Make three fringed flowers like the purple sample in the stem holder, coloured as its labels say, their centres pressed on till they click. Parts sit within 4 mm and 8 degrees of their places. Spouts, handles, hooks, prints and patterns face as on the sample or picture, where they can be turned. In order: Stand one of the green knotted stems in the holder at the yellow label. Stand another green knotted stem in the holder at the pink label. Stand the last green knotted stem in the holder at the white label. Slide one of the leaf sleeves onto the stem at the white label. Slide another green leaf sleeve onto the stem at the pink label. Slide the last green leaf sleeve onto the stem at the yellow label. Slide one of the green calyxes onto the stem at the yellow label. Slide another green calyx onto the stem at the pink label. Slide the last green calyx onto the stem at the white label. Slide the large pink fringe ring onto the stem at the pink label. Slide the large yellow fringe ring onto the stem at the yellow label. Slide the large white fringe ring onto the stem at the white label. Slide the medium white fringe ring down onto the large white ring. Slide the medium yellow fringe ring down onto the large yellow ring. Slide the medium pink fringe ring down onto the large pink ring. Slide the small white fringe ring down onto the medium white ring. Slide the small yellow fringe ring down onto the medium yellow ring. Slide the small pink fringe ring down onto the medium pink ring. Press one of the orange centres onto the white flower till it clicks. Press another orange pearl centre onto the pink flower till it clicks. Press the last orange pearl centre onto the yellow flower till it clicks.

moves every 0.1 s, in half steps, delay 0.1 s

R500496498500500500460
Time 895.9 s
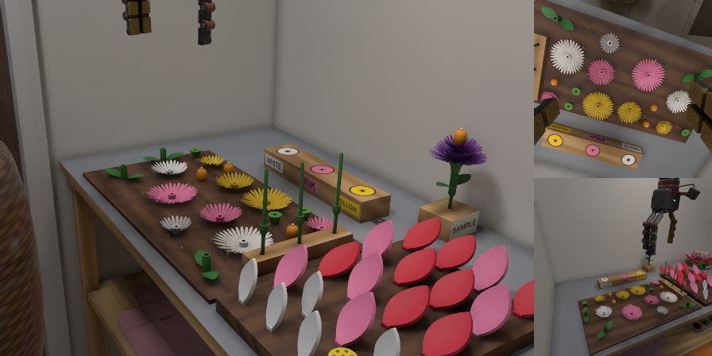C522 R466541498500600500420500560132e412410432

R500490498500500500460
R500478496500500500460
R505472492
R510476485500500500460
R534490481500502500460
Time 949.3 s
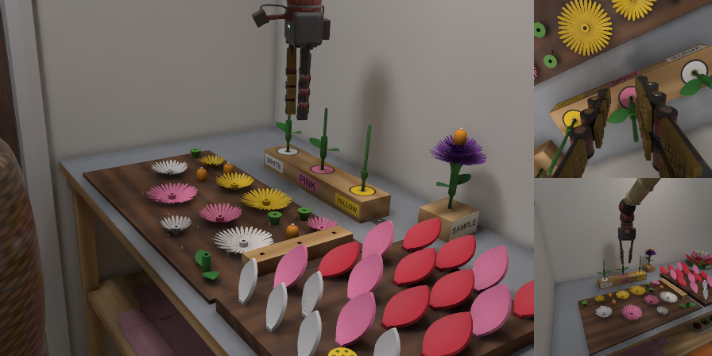C522 R519576534501600501481499598028e456454471

R447506402498494502500
R452514401498494502500
R454522401498492502500
R456526401500492500500
R458528401500492500500
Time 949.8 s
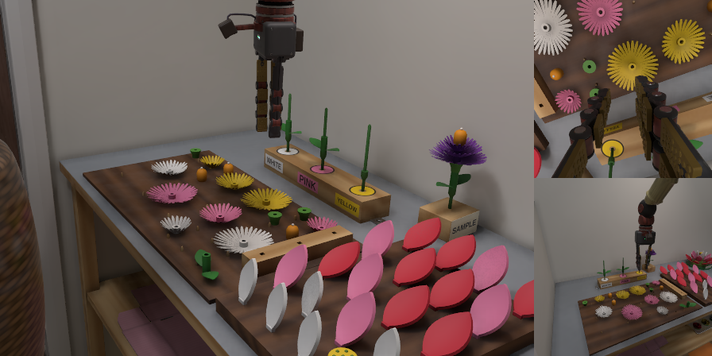C522 R506580509500600501475500597028e448440458

R459530402498492500500
R459534402498492500500
R461536402498494500500
R461538404498494502500
R463538404500492502500
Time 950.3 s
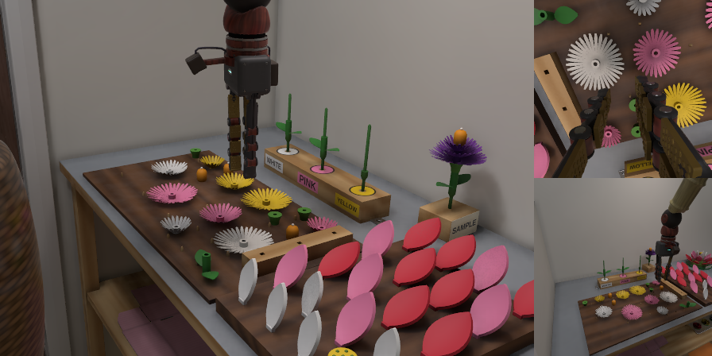C522 R496589484501600500468500595028e446435448

R463542404500492500500
R463542404498494500500
R463540410498494500500
R466536420
R472528441
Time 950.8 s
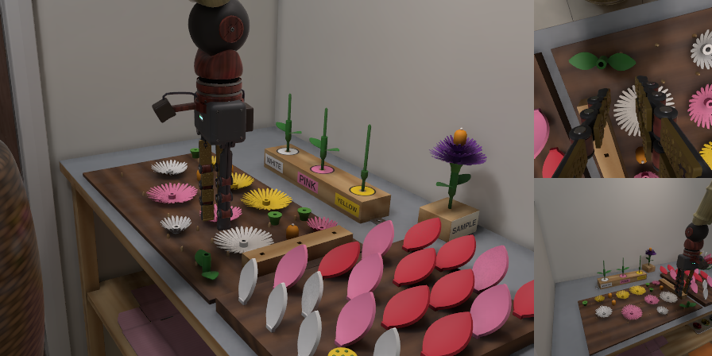C522 R487601460500600501463500593028e448436439

R480518462
R492506483
hold
hold
hold
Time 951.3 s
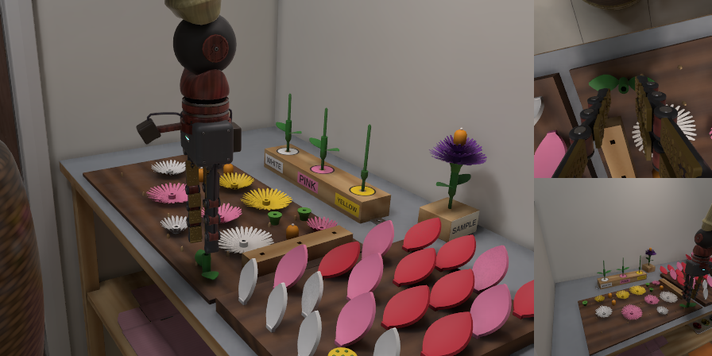C522 R484604453501600500462500593028e450438436

hold
R496508500
R494522499
R494530499
R498528500
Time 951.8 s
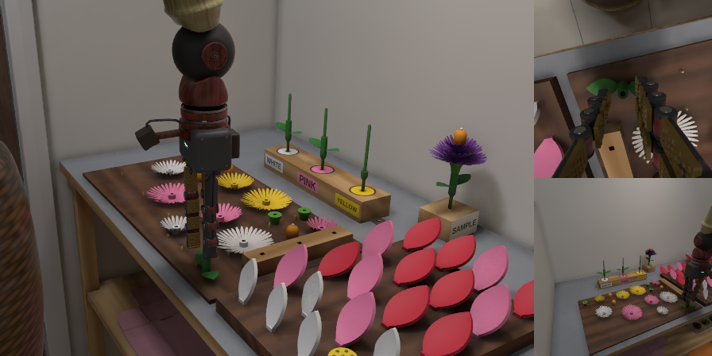C522 R483608453500600500462500593028e451439437

R500518500
R498508498
R498500498
hold
hold
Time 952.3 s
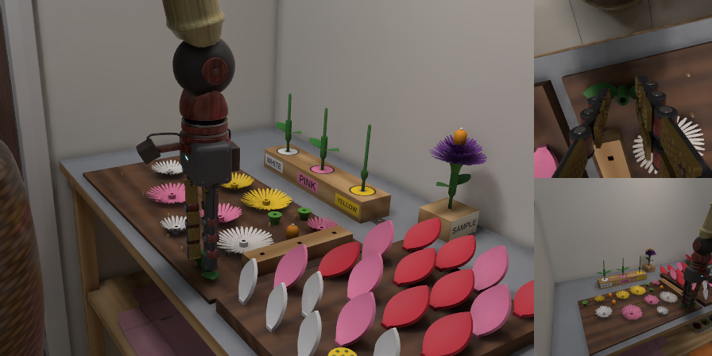C522 R483612453500600500462500593028e454443438

R498496500500500500481
hold
hold
R498498500
hold
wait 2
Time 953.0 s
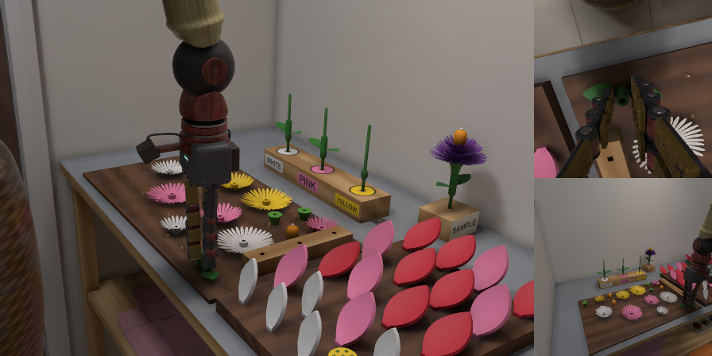C522 R483612453500600500462500593015e454443438

hold
hold
R498496500500500500497
hold
hold
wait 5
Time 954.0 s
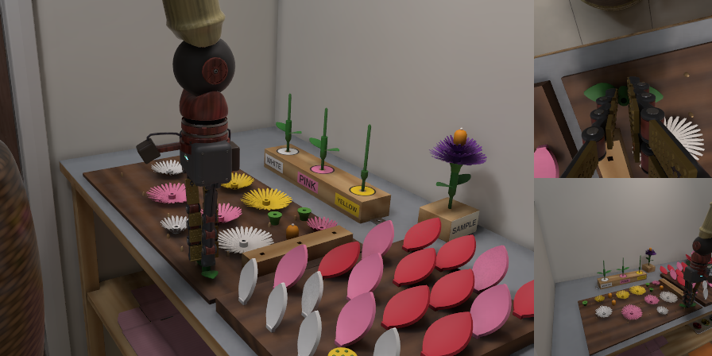C522 R483612453500600500462500593011e454443438

hold
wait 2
R498484500
R502468502
R515448516
R529436531500498500500
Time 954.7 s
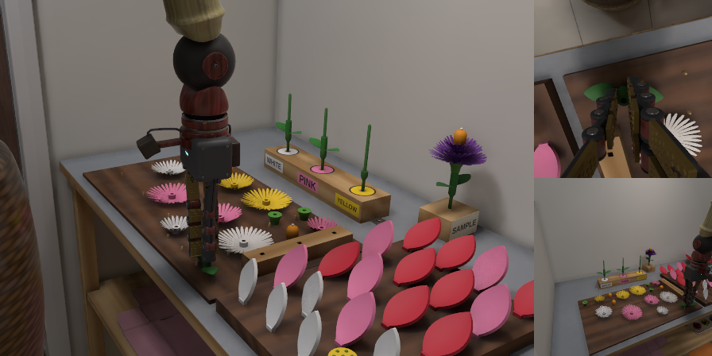C522 R484609453500600500462500593010e453441438

R549432551500494500500
R560438562500492500500
R568444569500492500500
R570446569500490500500
R570448569500490500500
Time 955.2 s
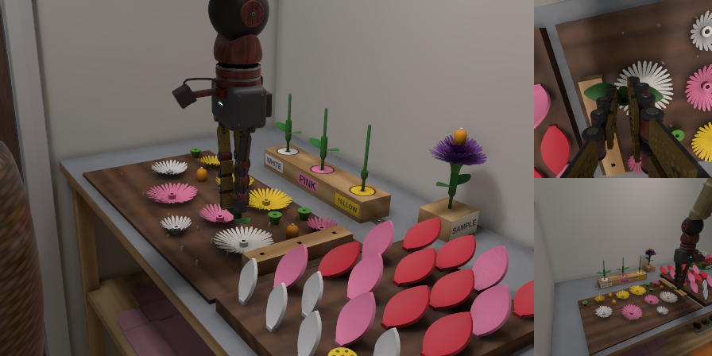C522 R496594466501600500458500591010e449435440

R570450569500490500500
R570454569502490498500
R569456571502490498500
R569456571500490500500
R573454572500490500500
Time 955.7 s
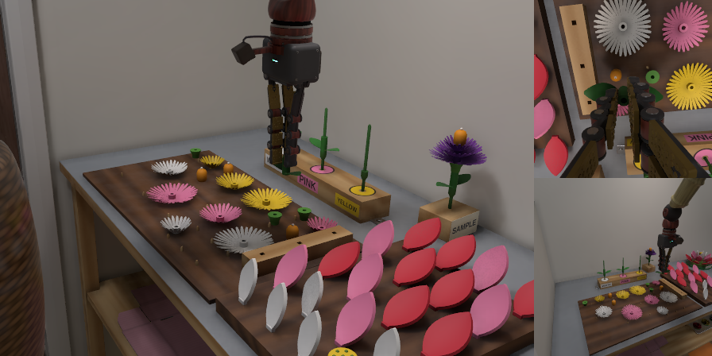C522 R515582485500600500450500587010e453437446

R574456570502490498500
R572458569502490498500
R568460565502492498500
R565464559500494498500
R548472543
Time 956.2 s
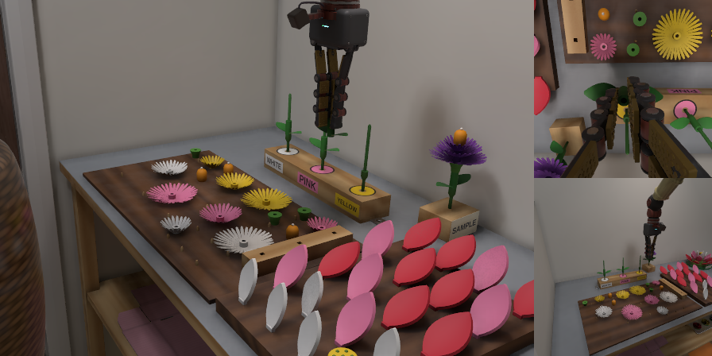C522 R534571503500600500443500582010e460445453

R529480527
R511488511
R502492502
hold
hold
